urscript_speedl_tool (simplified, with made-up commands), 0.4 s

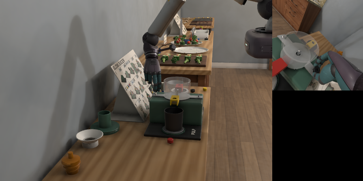R 80 444 1421, 0 100 0, 2 0 -100, 17, tips 14 28 124, 24 59 126, 7 63 125, -10 43 56, -22 42 51. Base. Camera 603, -1 30 95, 100 3 0

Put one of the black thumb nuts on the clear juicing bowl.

speedl(in_tool([0.000, 0.002, 0.023, -0.01, 0.00, 0.62]), a=5)
rq_move(249)
set_thumb([0.000, 0.000, 0.000])
set_index([0.000, 0.000, 0.000])
set_middle([0.000, 0.000, 0.000])
set_ring([0.000, 0.000, 0.000])
set_little([0.000, 0.000, 0.000])
set_base([0.000, 0.000, 0.000])
